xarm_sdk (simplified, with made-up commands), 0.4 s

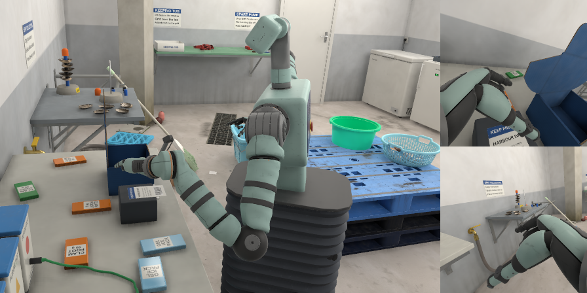R 265 -407 103, 73 52 -45, 66 -70 26, 61, tips 13 -11 103, 13 89 104, 5 37 63. L 437 269 172, 41 -79 -46, -89 -46 0, 61, tips 13 11 103, 13 -89 104, 5 -37 63. Base. Camera -62 1278 668, 21 -91 -36, -97 -25 6
right.set_servo_cartesian([265.5, -406.9, 102.8, 149.8, -58.6, 69.6])
right.set_gripper_position(642)
right.move_thumb(12.7, -10.6, 103.2)
right.move_index(13.2, 88.8, 103.9)
right.move_middle(4.7, 36.9, 62.6)
left.set_servo_cartesian([436.8, 269.1, 171.5, 179.6, -62.9, -62.2])
left.set_gripper_position(641)
left.move_thumb(12.7, 10.6, 103.2)
left.move_index(13.1, -88.8, 103.9)
left.move_middle(4.7, -36.8, 62.6)
base.move(0.0, 0.0, 0.0)

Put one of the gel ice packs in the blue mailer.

right.set_servo_cartesian([265.6, -406.9, 102.7, 149.8, -58.6, 69.6])
right.move_thumb(12.6, -10.3, 103.3)
right.move_index(13.8, 89.0, 104.3)
right.move_middle(4.7, 36.9, 62.5)
left.set_servo_cartesian([394.9, 354.5, 135.7, 177.5, -59.8, -60.4])
left.set_gripper_position(642)
left.move_thumb(12.7, 10.2, 103.3)
left.move_index(13.8, -89.0, 104.3)
left.move_middle(4.7, -36.7, 62.5)
base.move(-0.1, 0.0, 0.0)
